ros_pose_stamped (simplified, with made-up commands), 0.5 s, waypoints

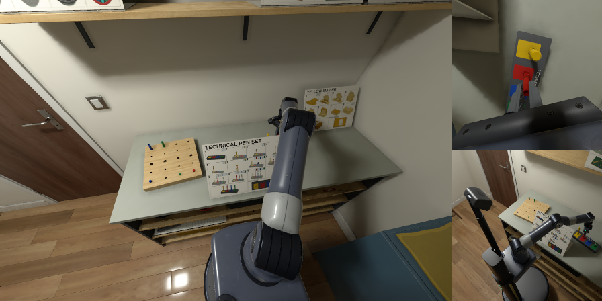R 640 -296 938, 0 -1 -100, 92 39 -1, 13. Base. Head -9 49. Camera 18 140 1598, 64 -11 -76, -16 -99 0
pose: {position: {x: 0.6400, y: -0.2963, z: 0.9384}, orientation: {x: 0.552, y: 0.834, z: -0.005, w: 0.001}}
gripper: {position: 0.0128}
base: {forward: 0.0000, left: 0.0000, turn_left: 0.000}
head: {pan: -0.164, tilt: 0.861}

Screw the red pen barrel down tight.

pose: {position: {x: 0.6409, y: -0.2957, z: 0.9375}, orientation: {x: 0.881, y: 0.473, z: -0.002, w: 0.002}}
gripper: {position: 0.0000}
